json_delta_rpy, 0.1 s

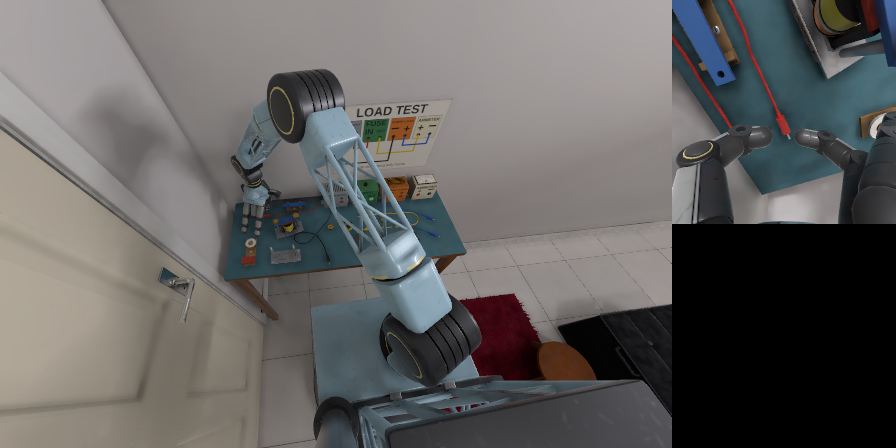R 680 420 830, -6 3 -100, -92 39 7, 26, tips 0 -26 158, 30 124 157, 0 23 160, -30 123 159. Camera 12 196 1667, 55 -9 -83, -15 -99 0

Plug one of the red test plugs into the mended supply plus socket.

{"arm": {"position": {"x": -0.1, "y": -0.3, "z": -2.2}, "rotation": {"roll": 0.0, "pitch": 0.3, "yaw": 0.4}}}
